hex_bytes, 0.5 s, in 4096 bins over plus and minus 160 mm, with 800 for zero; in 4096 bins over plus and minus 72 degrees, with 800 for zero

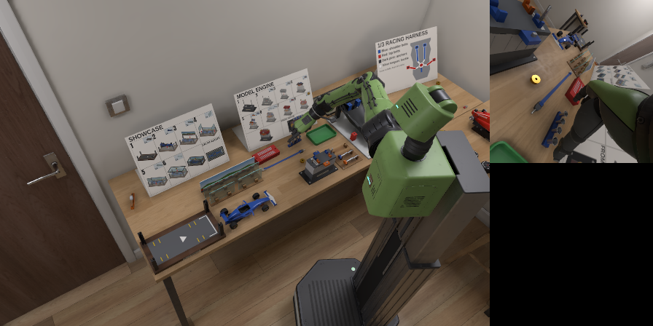R 256 1375 1319, -22 94 25, -78 -2 -62, 69, tips 15 -11 124, 16 104 124, 6 44 75, -10 40 66. Base. Camera 1447, 0 77 64, 100 0 0

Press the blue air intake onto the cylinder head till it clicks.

7EB7DB9018077237FF46F800800800800800800800800800800800800800800800
